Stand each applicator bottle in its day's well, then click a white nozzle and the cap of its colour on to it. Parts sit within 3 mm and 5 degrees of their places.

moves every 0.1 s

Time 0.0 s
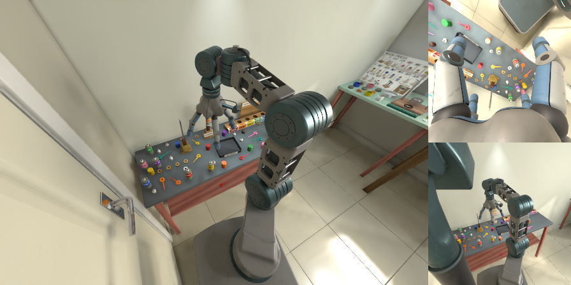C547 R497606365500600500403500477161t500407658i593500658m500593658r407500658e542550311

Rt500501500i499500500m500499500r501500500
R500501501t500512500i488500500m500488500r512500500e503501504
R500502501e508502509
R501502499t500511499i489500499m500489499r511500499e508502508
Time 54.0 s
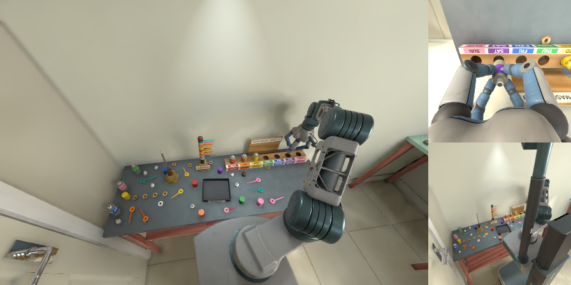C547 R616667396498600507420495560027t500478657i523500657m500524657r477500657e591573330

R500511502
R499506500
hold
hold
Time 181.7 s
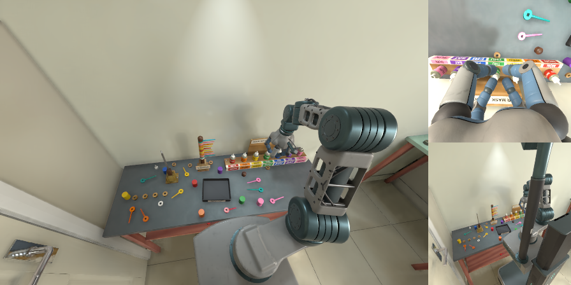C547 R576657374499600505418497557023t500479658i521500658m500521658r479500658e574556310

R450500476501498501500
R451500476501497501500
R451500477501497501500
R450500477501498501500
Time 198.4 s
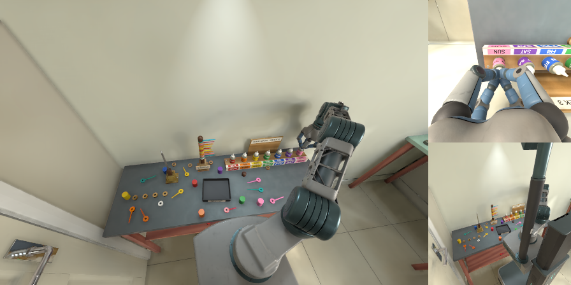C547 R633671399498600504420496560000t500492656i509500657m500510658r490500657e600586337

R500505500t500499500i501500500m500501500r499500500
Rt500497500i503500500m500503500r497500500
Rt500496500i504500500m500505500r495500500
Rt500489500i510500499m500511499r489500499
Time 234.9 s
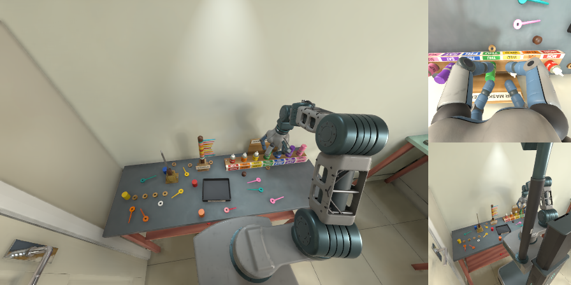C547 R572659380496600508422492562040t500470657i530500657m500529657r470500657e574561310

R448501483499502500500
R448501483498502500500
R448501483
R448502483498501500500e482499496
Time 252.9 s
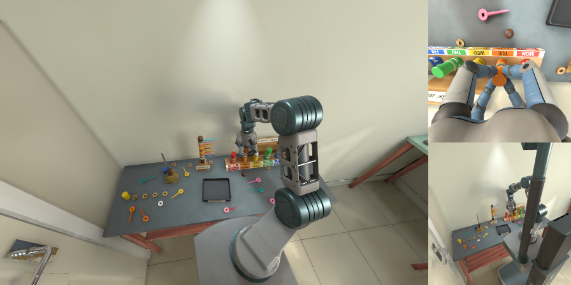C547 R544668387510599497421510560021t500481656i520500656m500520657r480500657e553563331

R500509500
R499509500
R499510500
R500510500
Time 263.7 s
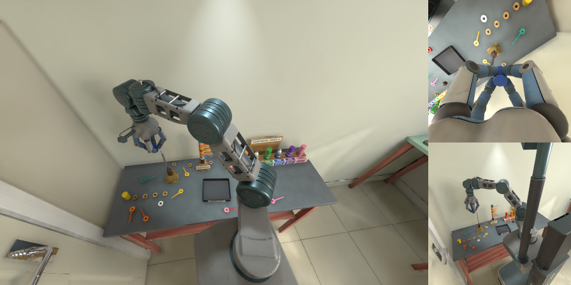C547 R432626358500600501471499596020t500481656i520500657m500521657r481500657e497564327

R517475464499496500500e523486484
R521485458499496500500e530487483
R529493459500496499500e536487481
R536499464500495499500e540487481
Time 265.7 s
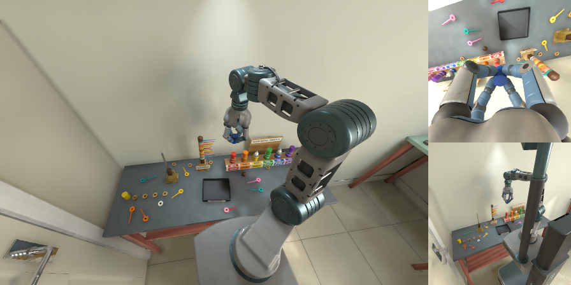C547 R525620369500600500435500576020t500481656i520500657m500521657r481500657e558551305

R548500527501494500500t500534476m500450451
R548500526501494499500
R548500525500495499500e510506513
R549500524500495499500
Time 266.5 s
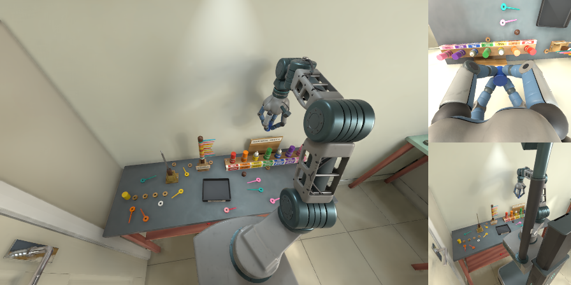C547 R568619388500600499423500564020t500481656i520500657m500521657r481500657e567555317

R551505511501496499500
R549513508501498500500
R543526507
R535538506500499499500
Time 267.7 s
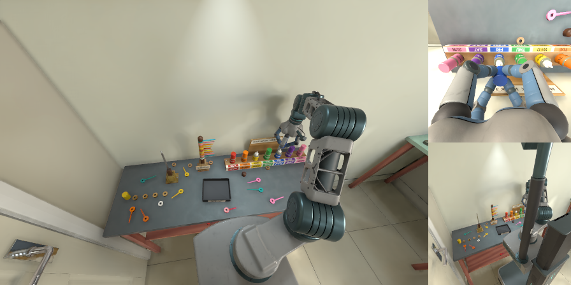C547 R598659394500600500420500560020t500481656i520500657m500520657r481500657e581568329

hold
hold
hold
R500500499
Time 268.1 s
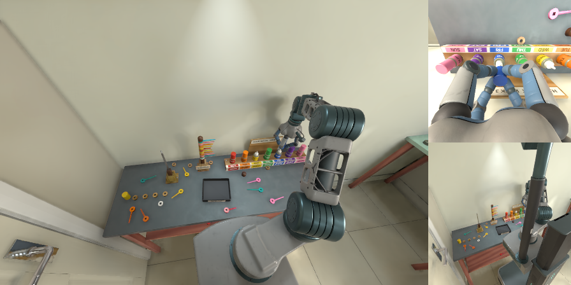C547 R598661394500600500420500560020t500481656i520500657m500520657r481500657e581568329

R500501499
R501507500
R501513500
R501517500
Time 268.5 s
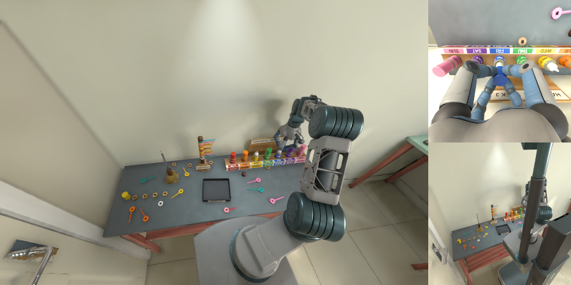C547 R598665394500600500420500560020t500481656i520500657m500520657r481500657e582569330

R500516500
R500513500
R500511500
R500509500
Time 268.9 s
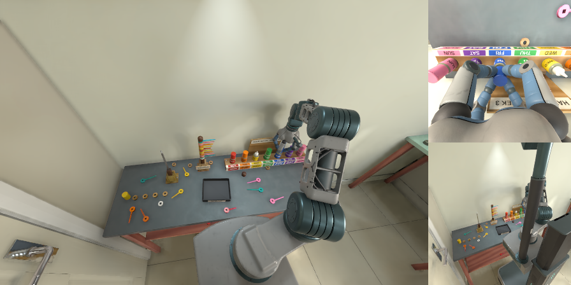C547 R598670394500600500420500560020t500481656i520500657m500520657r481500657e582571332

R500508500
R500509500
R500511500
R500513500
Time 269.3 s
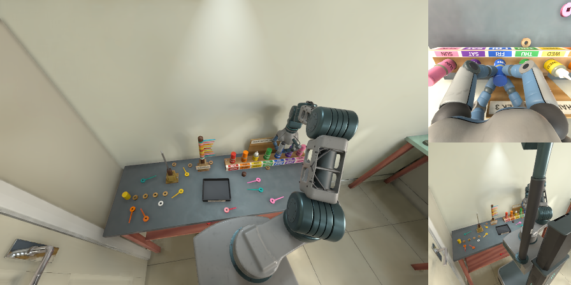C547 R598673395500600501420499560020t500481656i520500657m500520656r481500657e583572333

R500516500
R500516500t500535474m500451455
hold
R500509500
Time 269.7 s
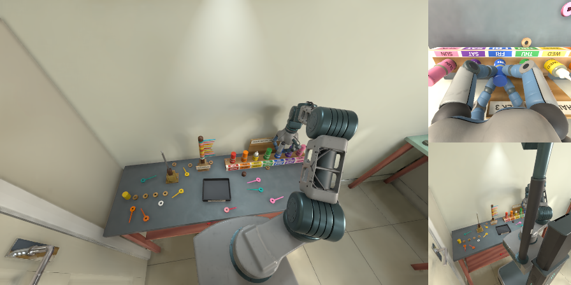C547 R598673395500600501420499560020t500481656i520500657m500520656r481500657e583573334

R499502500e500503498
R499496500
R500492499
R500491500
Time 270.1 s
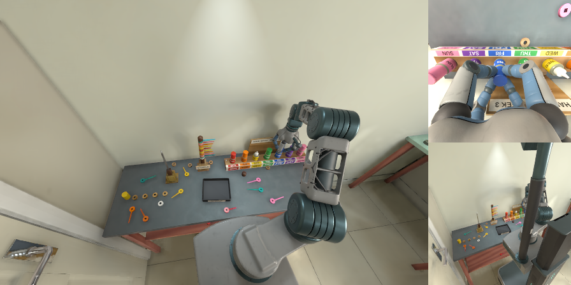C547 R598670394500600500420500560020t500481656i520500657m500520656r481500657e583572332

R500494500
hold
hold
hold
R500505499
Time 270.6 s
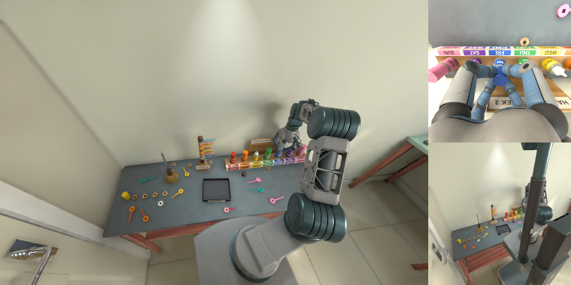C547 R598669394500600500420500560020t500481656i520500657m500520656r481500657e582571331

R500509499t500528482i458500468m500459469r543500467
R500508500t500510495i484500492m500484492r517500492
R500505500t500499500i501500500m500501500r499500500
Rt500497500i503500500m500503500r497500500
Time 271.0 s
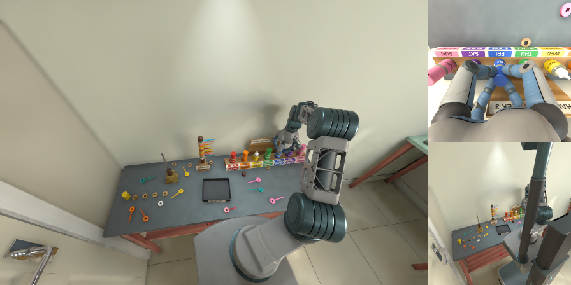C547 R598672394500600500420500560023t500480656i522500657m500522657r480500657e583572332

Rt500496500i504500500m500504500r496500500
Rr497500499
hold
Rt500498500i502500500m500501500r496500500
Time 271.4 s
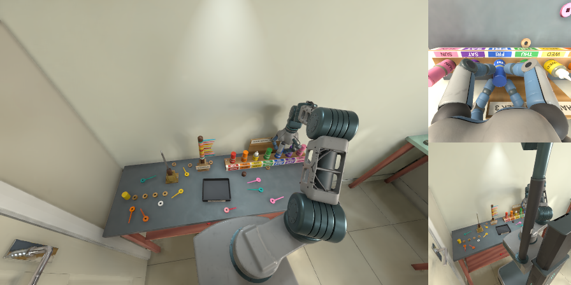C547 R598672394500600500420500560031t500476656i526500657m500526657r476500657e583573332

Rt500498501i502500500m500502500
Rt500497501i502500500
hold
R500499500t500497500i502500500m500503500r498500500
R500496500t500498500r498500500
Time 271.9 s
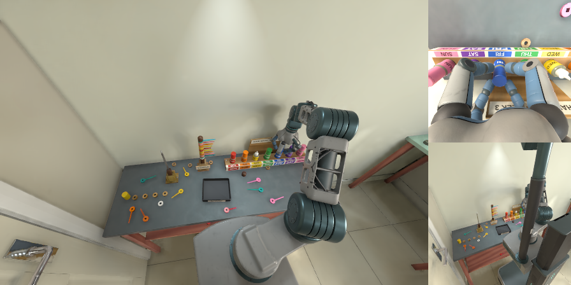C547 R598672394500600500420500560038t500472657i528500657m500528657r472500657e583573332

R500492500
R500486500i501500500
R498482499
R493483495
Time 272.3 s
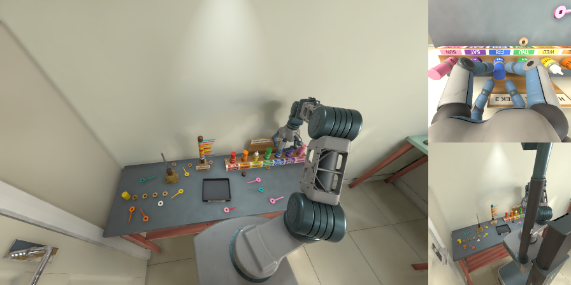C547 R597666394500600500420500560040t500471657i529500657m500530657r471500657e582570330

R487485491
R480486486
R472487481
R464489477
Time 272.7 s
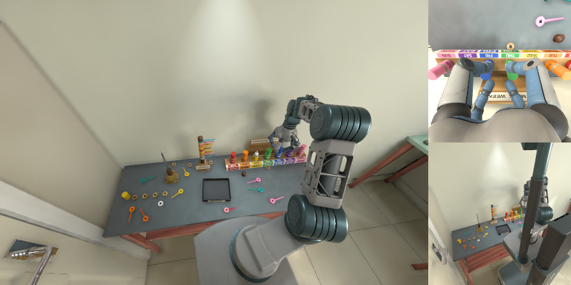C547 R587660387500600500420500560040t500471657i529500657m500530657r471500657e578564324

R457491474
R453494474
R451498476
R449501479
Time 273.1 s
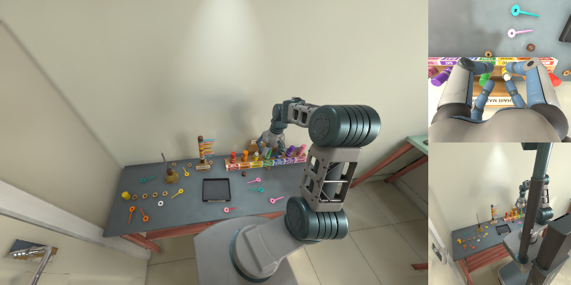C547 R567658376500600501420500560040t500471657i529500657m500530657r471500657e570557314

R448502480e485496488
R448503481
R449503481
R448505483
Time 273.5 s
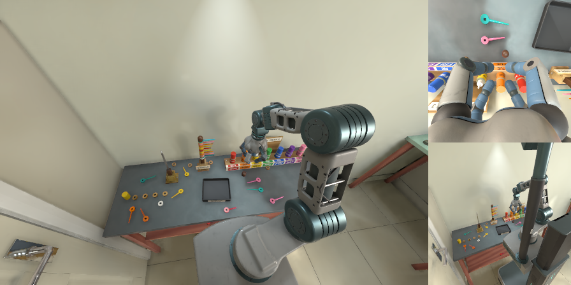C547 R545660368500600500420500560040t500471657i529500657m500530657r471500657e563555310

R448505483
R448505482
R448505483500499500500
R448506483
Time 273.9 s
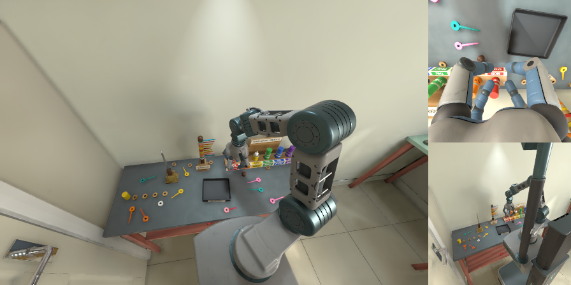C547 R523662360501600501420500560040t500471657i529500657m500530657r471500657e555555310

R448506484
R448506484
R447506484e474508506
R447507484e472510506
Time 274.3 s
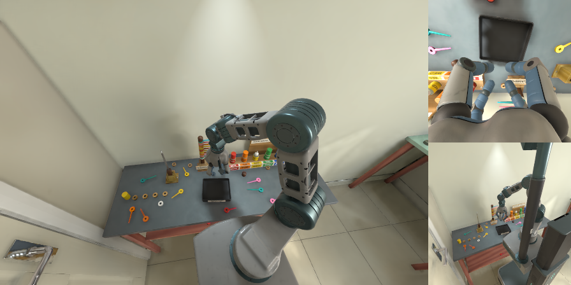C547 R500665353501600500420501560040t500471657i529500657m500530657r471500657e544556313

R449507484e470507508
R448507485e468507508
R447507485
R447506484
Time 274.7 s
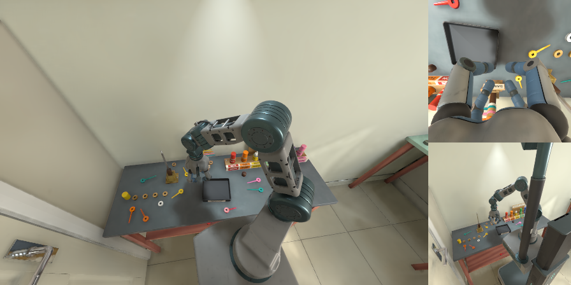C547 R478668347501600500420501560040t500471657i529500657m500530657r471500657e530560317

R447506485
R447506486
R448505486500500501500
R447505487
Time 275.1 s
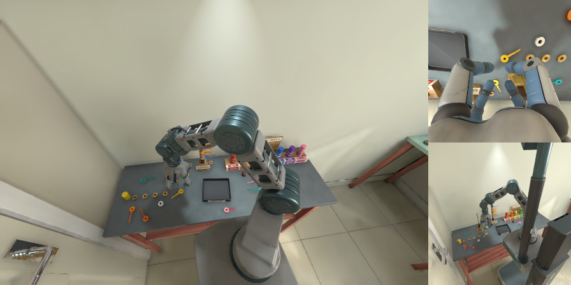C547 R455670340501600500420501560040t500471657i529500657m500530657r471500657e514565319

R447505487
R447505487e460518501
R447505488e461519500
R447504489e460520501
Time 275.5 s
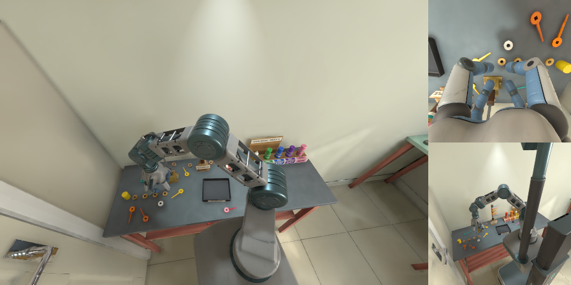C547 R432672335501600500420501560040t500471657i529500657m500530657r471500657e496572320

R446504490e460520499
R446503492
R445502494
R445501496
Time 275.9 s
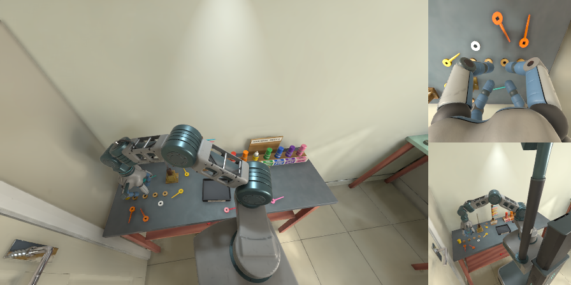C547 R409673331501600500420501560040t500471657i529500657m500530657r471500657e477581320

R446501498
R450504500
R455508500
R467513500
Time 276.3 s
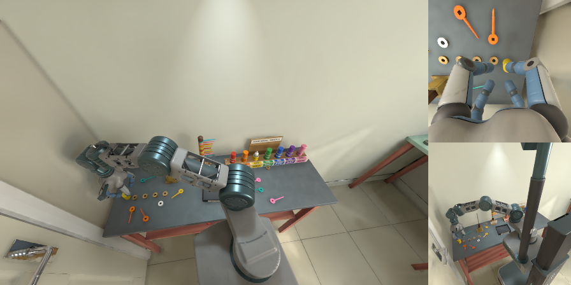C547 R388675331501600500420501560040t500471657i529500657m500530657r471500657e458591319

R479516500
R490515500
R496511500
R500505500
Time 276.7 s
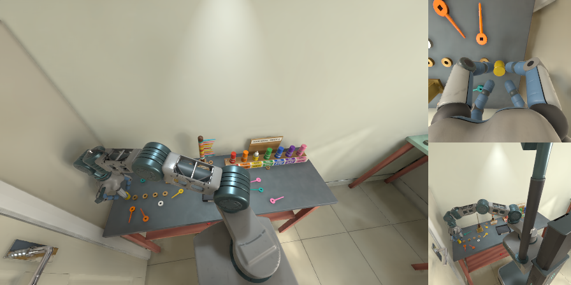C547 R384681331500600500420500560040t500471657i529500657m500530657r471500657e452597318

hold
hold
R500500500
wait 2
R500509501e500507501
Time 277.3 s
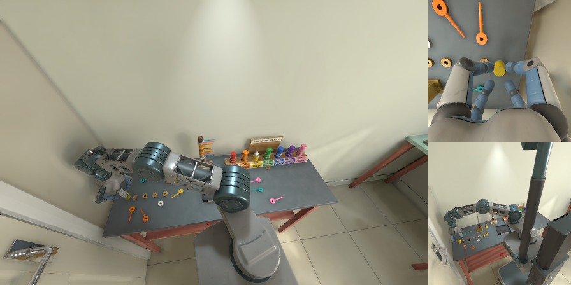C547 R384681331500600500420500560040t500471657i529500657m500530657r471500657e452597318

R500518501e499512501
R500521501e499512501
R500518500t500504500i496500500m500496500r505500500
R500511500
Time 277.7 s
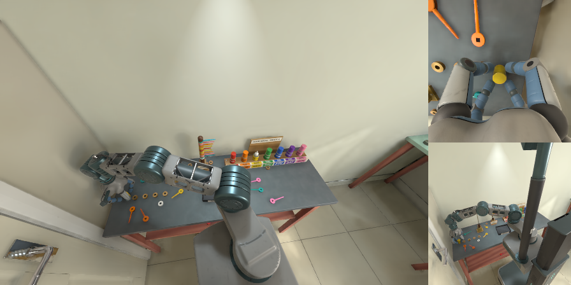C547 R384690331500600500420500560036t500473657i528500657m500528657r473500657e451602318

R500507500i496500500
Rt500504500i496500500m500496500r505500500
Ri496500500r505500500
Rt500504500i496500500m500496500r505500500
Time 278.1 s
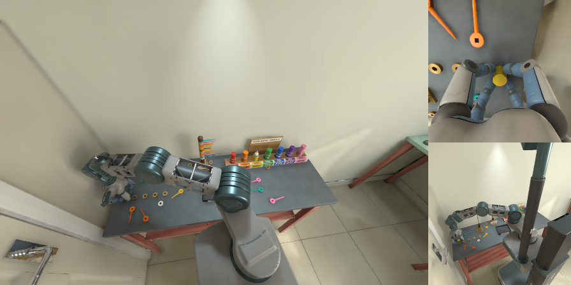C547 R384691331500600500420500560028t500477657i524500657m500524657r478500658e451603318

Rt500504500i495500500m500496500r502500500
Rt500499501i501500500r499500500
Rt500513493i478500488m500479489r523500488
Rt500527483i460500471m500461473r541500470
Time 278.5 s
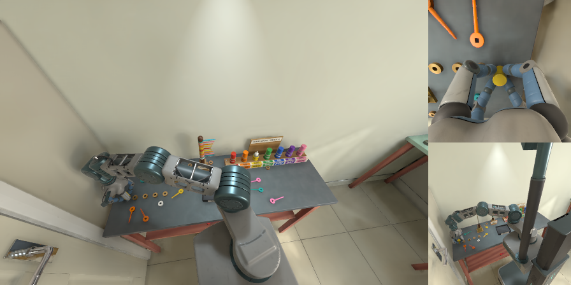C547 R384691331500600500420500560023t500479657i521500657m500521657r480500657e451603318

R500497500t500527483i459500471m500462472r541500470
R501492500
R508488499i461500472
R516487498
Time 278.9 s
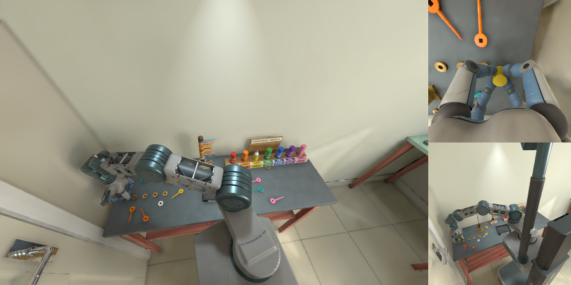C547 R386687331500600500420500560021t500480656i521500656m500520656r481500657e453600318

R525485496
R534483495499501500500
R543482497t500527483i459500469m500460470r542500468
R549483500t500530479i455500463m500456464r546500462
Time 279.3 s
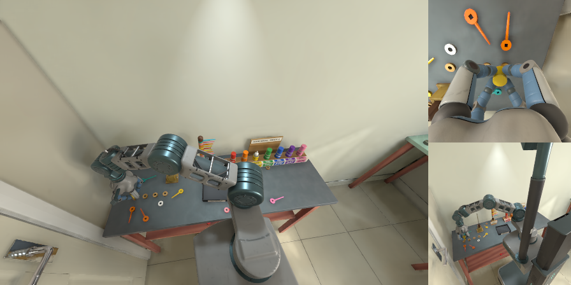C547 R402680330499600500420499560021t500480656i521500656m500520656r481500657e466590319

R552485504t500533476i451500457m500453458r549500456e545474503
R553488508t500534475i450500454m500451455r550500453e547476503
R554490511e545478503
R553491511
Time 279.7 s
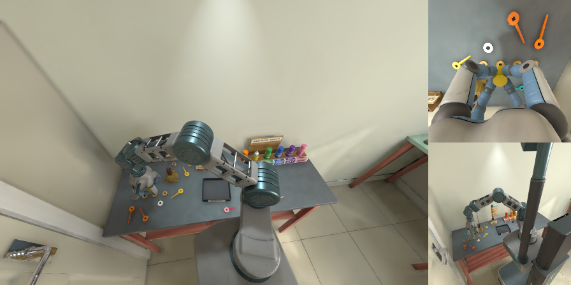C547 R424674333499600500420499560021t500481656i521500656m500520656r481500657e485578320

R553491512500501499500
R553492514
R553493515
R553494515
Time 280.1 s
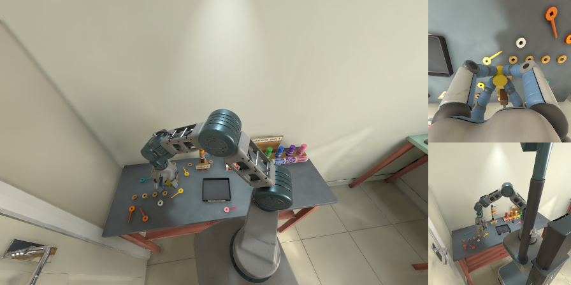C547 R447671339499600500421499561021t500481656i521500656m500520656r481500657e504569320

R553494514
R552494514
R552494516
R552494516
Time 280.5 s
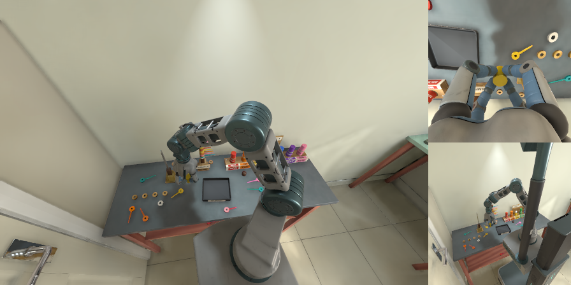C547 R470669345499600500421499561021t500481656i520500656m500520656r481500657e520562319

R552494516
R552494516
R552495517
R552495517
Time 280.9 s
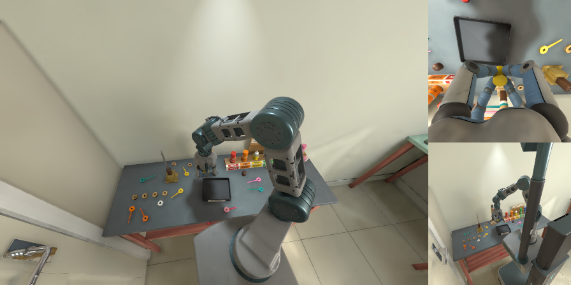C547 R492666353499600500421499561021t500481656i520500656m500520656r481500657e536558317

R552494517
R551494518
R551494519
R550495520
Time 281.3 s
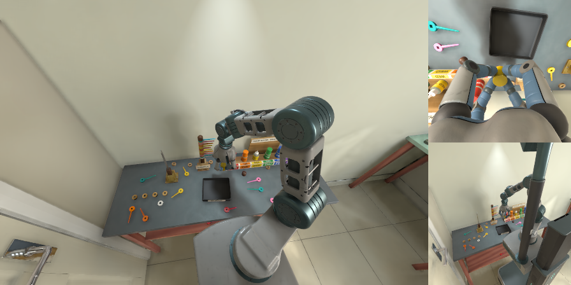C547 R514664360499600500421500561021t500481656i520500656m500520656r481500657e548555315

R550495520
R550494521500499499500
R549494523
R548494525e519505503
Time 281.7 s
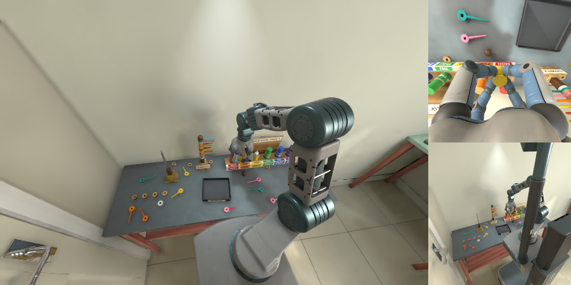C547 R535661370500600500420500560021t500481656i520500656m500520656r481500657e557555314

R546494528
R545494529
R540496531
R536496528
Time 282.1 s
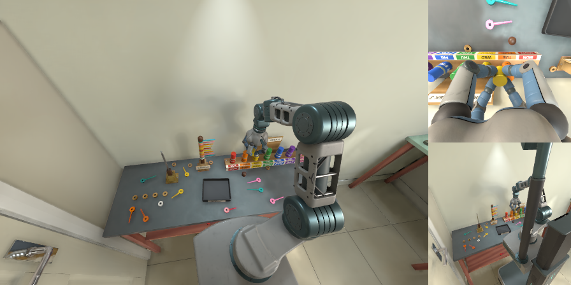C547 R554660382500600500420500560021t500481656i520500656m500520656r481500657e563559319

R531496522
R523498517
R513502510t500533476m500451454
R505504505
